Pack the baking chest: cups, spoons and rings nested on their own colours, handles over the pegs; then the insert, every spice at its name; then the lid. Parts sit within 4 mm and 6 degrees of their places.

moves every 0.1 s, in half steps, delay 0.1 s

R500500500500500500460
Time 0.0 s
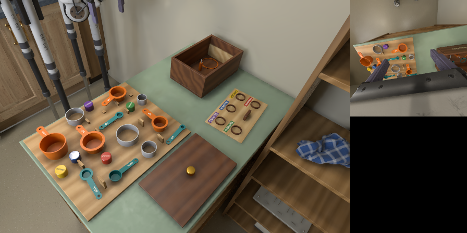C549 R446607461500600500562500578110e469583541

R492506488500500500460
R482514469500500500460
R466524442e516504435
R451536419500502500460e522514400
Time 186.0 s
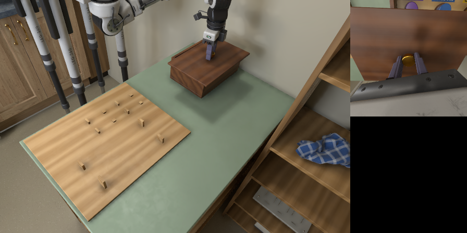C549 R546642462504600499547499588031e510605541

R522510627
R518516605
R513522574
R507528538
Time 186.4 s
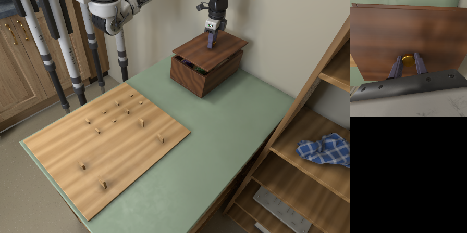C549 R550646486504600499547499588031e499610557

R502530513
R500518500
R500504497498500499500
hold
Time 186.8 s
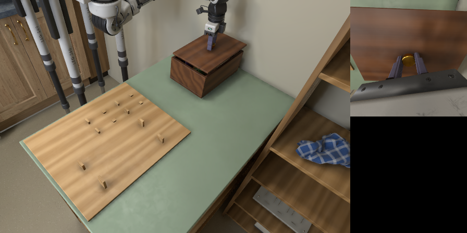C549 R551651489504600499547499588031e496614561

hold
R500498500
R499502502
R499506502
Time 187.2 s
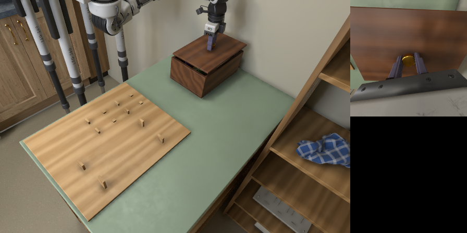C549 R551651489505600498547499588031e496614561

R499508502502500501500
R500510500
R498508499
R493502499
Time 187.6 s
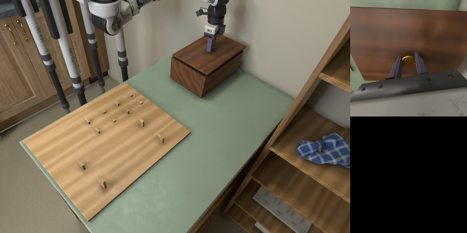C549 R551653489504600499547499588031e496615561

R489498501
R492500501499500502500
R497506500500500503500
R501508498500500506500
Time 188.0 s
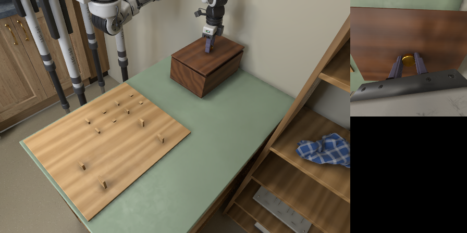C549 R550654489503600499547500588031e496616562

R503508500502500507500
R503508500
hold
hold
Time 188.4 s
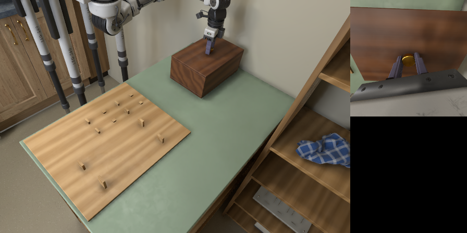C549 R550656489500600500547500589031e497617561

R500498500500500500516
R500500500
hold
hold
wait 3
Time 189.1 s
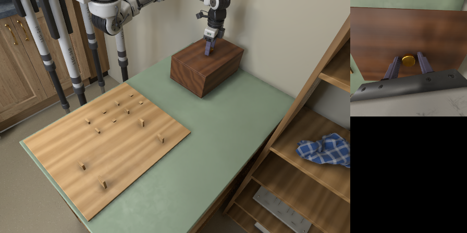C549 R550656489500600500547500588047e497617560

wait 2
R500476500
R500450500e491450495
R502420501e486422488
R502404501e489428485
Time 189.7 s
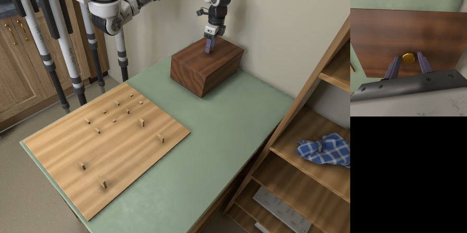C549 R550652489500600500547500588047e497612560

R500414500
R500440500
R500470500
R500488500
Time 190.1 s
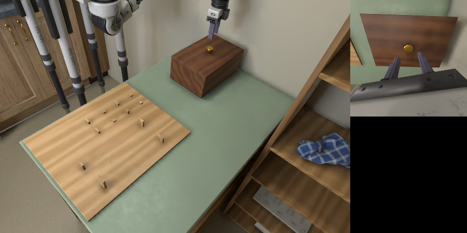C549 R550634489500600500547500588047e495601557

hold
hold
hold
hold
